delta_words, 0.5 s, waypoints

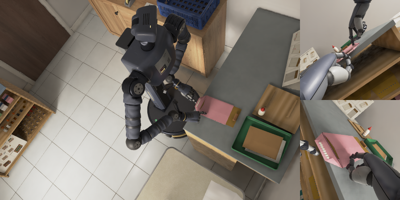R -95 1657 508, 19 98 2, 98 -19 8, 0, tips 33 78 94, 29 111 121, 5 40 64, -10 37 58, -22 38 55. L -125 1699 665, 43 82 -38, -63 57 53, 0, tips 33 -78 95, 29 -110 121, 5 -40 64, -10 -38 59, -22 -38 55. Base. Camera 2454, -23 90 37, 97 25 0

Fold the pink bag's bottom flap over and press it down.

R left 1 down 3 near 1 tipleft 1t500500500i500494502m500500501r500500500l501500500 L right 16 up 31 near 9 cw 2t500500500i500500500m500500500r500500500l500500500 B500500500
